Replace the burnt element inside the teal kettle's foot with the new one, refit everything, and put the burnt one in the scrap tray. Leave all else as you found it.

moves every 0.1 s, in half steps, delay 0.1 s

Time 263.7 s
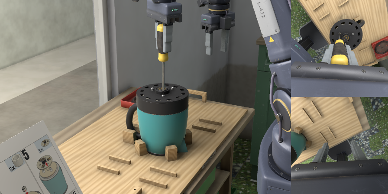C522 R554607598500600499580501560056e605509553 L508586536499600499465500594029e551513471

L501508496500620500500
L501510496500620500500
L500510497500622500500
L500510497500622500500
L500510497500622500500
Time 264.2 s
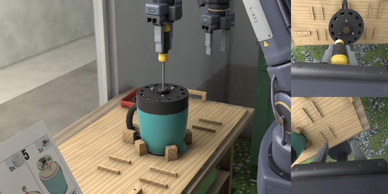C522 R554606598500600500580501560056e605509553 L508586536499600500568500574029e545514467

L500510497500618500500
L500510497500618500500
L500510497500622500500
L499510499500620500500
L499510499500618500500
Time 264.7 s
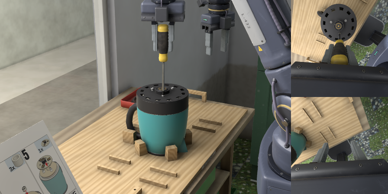C522 R554607598500600500580501560056e605509553 L508586535500600501596501473029e539516464

L500510500500618500500
L501510499500620500500
L501510499500620500500
L501510499501612499500
L500510497501570499500
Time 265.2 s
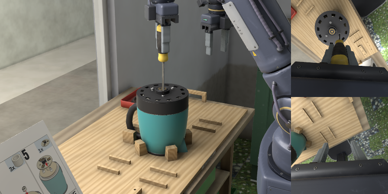C522 R554607598500600500580501560056e605509553 L508586536500600500513500401029e531520461

L501510499500528500500
hold
hold
L500490497
L500476497500494500500
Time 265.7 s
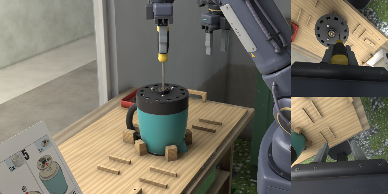C522 R554607598500600499580501560056e605509553 L508586536500600500501500400029e531520461

L503476497500454500500
L506490497500408500500
L503498497500386500500
L500500497500382500500
L501500499500384500500
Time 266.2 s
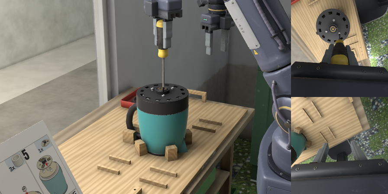C522 R554606598500600500580501560056e605509553 L508583536501600500571500430029e535517462

L503500497500384500500
L504500496500382500500
L504500498500382500500
L503500500500382500500
L501500499500382500500
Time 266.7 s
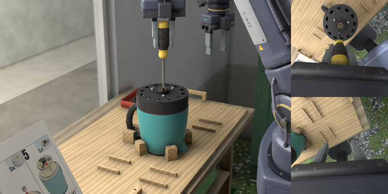C522 R554606598500600500580501560056e605509553 L508583536500600501598500521029e540515464

L503500497500384500500
L501498499499384501500
L503498500500382500500
L503500500500384500500
L501500499500384500500
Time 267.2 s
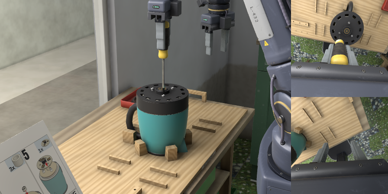C522 R554607599500600499580501560056e605509553 L508583536500600500527500596029e545514467

L501500499501382501500e528496520
L501500499501384501500
L503500500500384500500
L500500500500384500500
L500500500500384500500
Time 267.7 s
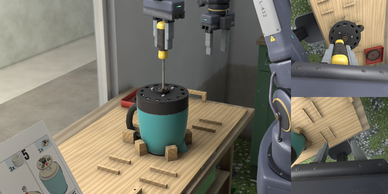C522 R554606598500600500580501560056e605509553 L508584536500600500427500568029e552513472

L500500497500384500500
L501502496500392500500
L503510497500432500500
L501516499500474500500
L500510497
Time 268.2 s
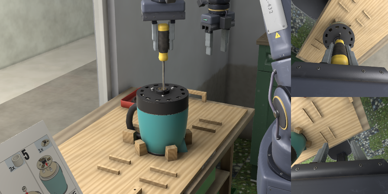C522 R554606599500600499580501560056e605509553 L508586536500600499401500489029e557513477

hold
hold
L501506499500550500500
L501508499500598500500
L503508497500618500500
L503508497500620500500
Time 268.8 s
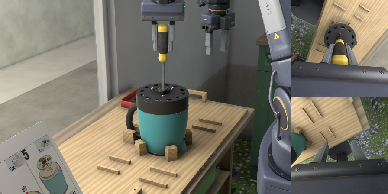C522 R554607598500600499580501560056e605509553 L508586536500600499403500523029e555513476

L501508496500618500500
L501508496501618499500
L501508496501622499500
L500508497500622500500
L500508497500618500500
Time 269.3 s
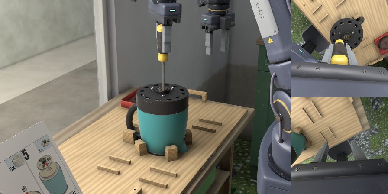C522 R554607598500600499580501560056e605509553 L508586536499600500476500597029e549513470

L500508497500622500500
L500508497500620500500
L500508497500622500500
L500508497500620500500
L500508497500622500500
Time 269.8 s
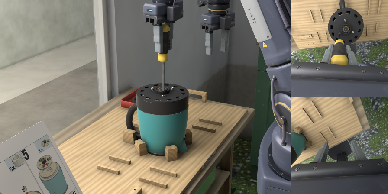C522 R554607598500600500580501560056e605509553 L508586536499600500575501567029e543515466

L500508497500620500500
L500508497500620500500
L500508497500618500500
L500508497500620500500
L500508497500620500500
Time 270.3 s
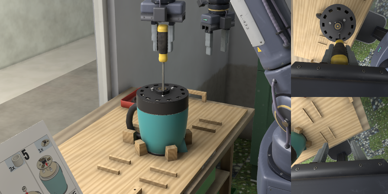C522 R554607598500600500580501560056e605509553 L508586536500600500593500463029e537517463

L500508500500618500500
L500508500500618500500
L501508499500612500500
L500508497501572499500
L500508497500528500500
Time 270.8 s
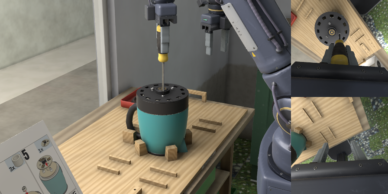C522 R554607598500600500580501560056e605509553 L508586536500600500513500401029e531520461

hold
L501508499500502500500
L501504499
L501490499
L501476499500494500500
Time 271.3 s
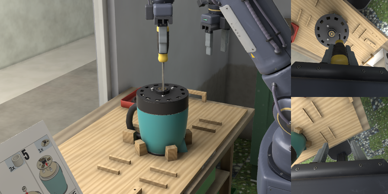C522 R554607598500600500580501560056e605509553 L508586536501600500501500400029e531520461

L503476497500452500500
L503490494500408500500
L501500496500388500500
L501500499500384500500
L501500499500384500500
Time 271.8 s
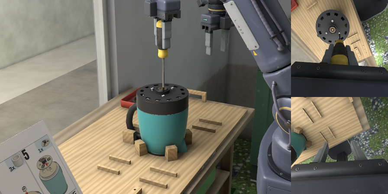C522 R554606598500600500580501560056e605509553 L508583535501600500555500416029e534518462

L503500497500382500500
L504500496500382500500
L504500498500382500500
L503500500500384500500
L501500499500382500500
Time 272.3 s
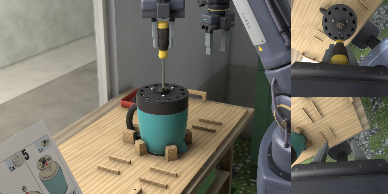C522 R554606598500600500580501560056e605509553 L508584536500600501598500521029e541515464

L501500499500384500500
L503498500500384500500
L503498500500382500500
L503500500500386500500
L501500499500382500500
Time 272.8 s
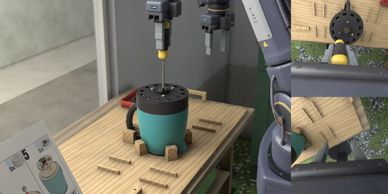C522 R554606598500600500580501560056e605509553 L508584536500600500538500593029e545514467

L501500499500382500500
L501500499500382500500
L501500499500384500500
L501500499499384501500
L501500499499382501500
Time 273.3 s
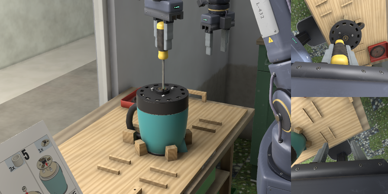C522 R554607599500600499580501560056e605509553 L508584536500600499435501576029e551513471

L500500497501386501500
L500502497501392501500
L501512499500432500500
L501520499500476500500
L500514497
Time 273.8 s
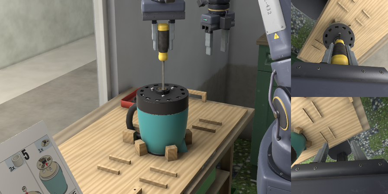C522 R554606598500600500580501560056e605509553 L508586536500600499400500491029e556513476

hold
hold
hold
L501512499500528500500
L503512497500558500500
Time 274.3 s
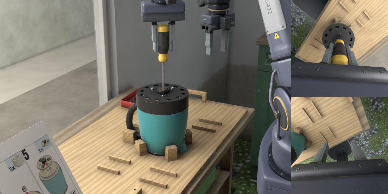C522 R554607598500600499580501560056e605509553 L508586536500600499400500491029e555513476

L503512497500570500500
L501512496500568500500
L500512497500570500500
L500512497500572500500
L501512496500570500500
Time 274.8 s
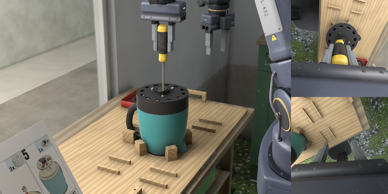C522 R554607598500600499580501560056e605509553 L508586536500600499413500550029e552513473

L501512496500570500500
L501512496500570500500
L500512497500570500500
L500512497500570500500
L501512496500570500500
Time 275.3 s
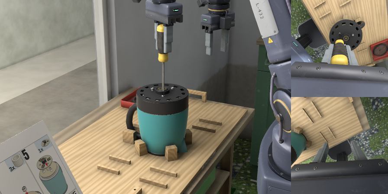C522 R554607598500600499580501560056e605509553 L508586536500600499460500592029e548514470

L501512496500570500500
L501512496500572500500
L501512496500572500500
L500512497500570500500
L500512497500570500500
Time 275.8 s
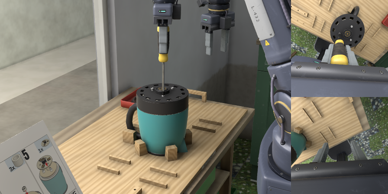C522 R554607598500600499580501560056e605509553 L508586536499600500522500597029e545514468

L500512497500568500500
L503512497500552500500
L503512497500536500500
L503512497500530500500
L501498499500496500500
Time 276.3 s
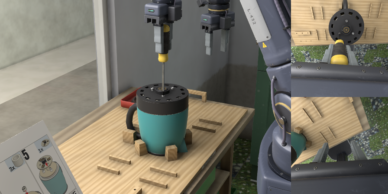C522 R554607598500600500580501560056e605509553 L508586536499600500562501578029e543515466

hold
hold
hold
hold
L503482497
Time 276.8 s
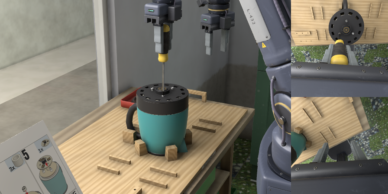C522 R554606599500600499580501560056e605509553 L508586536499600500559501581029e543515467

L501470496501494501500
L501474499501458501500
L499486504500418500500
L495494514500402500500
L488498522500398500500
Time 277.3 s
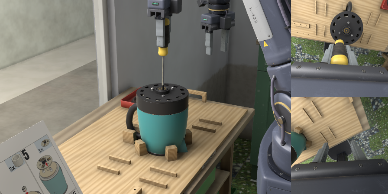C522 R554606598500600500580501560056e605509553 L508581536499600500531501595029e545514467

L482498527500398500500
L480498533501398501500
L480500536501398501500
L481500532501396501500
L485498525500396500500
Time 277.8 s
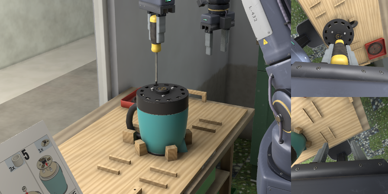C522 R554606599500600500580501560056e605509553 L503581544500600499441500580029e547518479

L491498516500398500500
L495502506501398501500
L499504499501404501500
L501502496500442500500
L500500497500480500500
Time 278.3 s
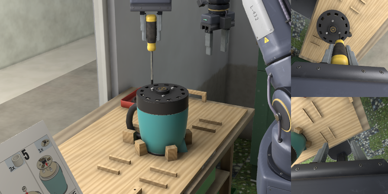C522 R554607599500600499580501560056e605509553 L500582549500600499400500499029e549521487

hold
hold
L501504499500498500500
L503510500
L501518499
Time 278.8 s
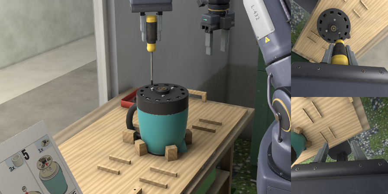C522 R554607599500600499580501560056e605509553 L500582549500600499401500489029e549521488

L503522497500508500500
L503516497501548501500
L503510497500592500500
L501510499500616500500
L500510497500620497500
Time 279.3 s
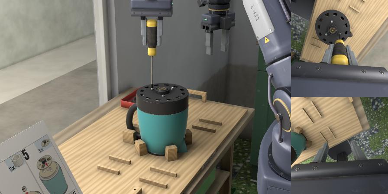C522 R555606598500600499580501560056e605509553 L501585549499600499402499522029e548521487

L501510496501618499500
L501510496501620499500
L503508497500620500500
L503508497500618500500
L501508496500618500500
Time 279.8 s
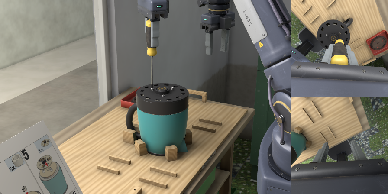C522 R554607598500600500580501560056e605509553 L501585549499600500476500597029e543521482

L501508496500620497500
L500508497500618497500
L500508497499620499500
L501508496500620500500
L501508496500620500500
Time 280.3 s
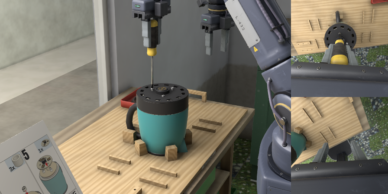C522 R554607598500600499580501560056e605509553 L501585548499600500582501557029e536522478

L500508497500618500500
L500508497499618499500
L500508497499618499500
L500508497499618499500
L500508497500618500500
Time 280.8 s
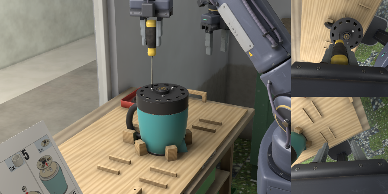C522 R554607599500600499580501560056e605509553 L500585548500600500593500463029e531524476

L500508497500618500500
L499508499499616499500
L499508499499612499500
L500508497500570500500
L501508496500526500500
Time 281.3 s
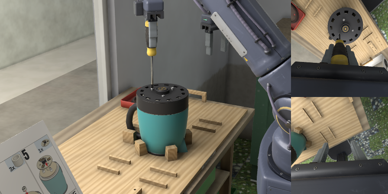C522 R554607599500600499580501560056e605509553 L500585549500600500512500401029e526528475

hold
L500508497
L500506497
L500490497
L503476497500492500500
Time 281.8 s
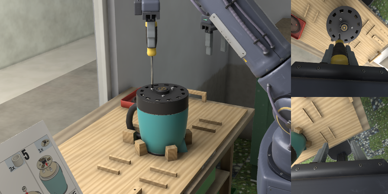C522 R554607598500600499580501560056e605509553 L500585548501600500501500400029e526528474

L504478496500452500500
L504492496500408500500
L501500496500386500500
L501500499500384500500
L503498497500384500500
